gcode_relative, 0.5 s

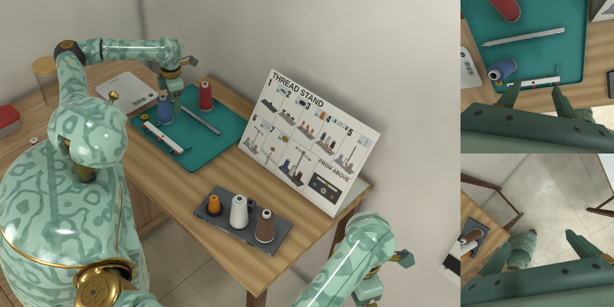R 530 -355 326, 0 0 -100, 0 -100 0, 110. L 354 508 162, 0 0 -100, 9 -100 1, 62. Base. Camera 168 -726 1236, 20 65 -73, 96 -29 0

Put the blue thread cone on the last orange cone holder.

T2 G91 G1 X-20.1 Y88.6 Z-9.4 A0.1 B0.4 C4.9 S61.9
